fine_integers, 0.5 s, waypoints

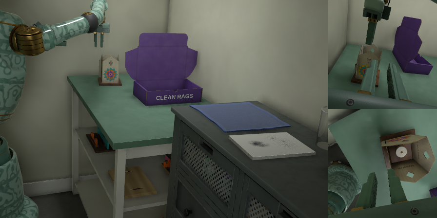R 666 -151 213, 2 1 -100, 67 -74 1, 20. L 508 -48 223, 68 -73 -6, -73 -68 -1, 18. Base. Camera -1025 -1457 615, 84 43 -33, 48 -87 7
66619,-15144,21257,29337,11221,272,2021,50849,-4832,22331,17998,-7898,16952,1845,0,0,0

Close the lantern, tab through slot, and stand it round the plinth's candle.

done
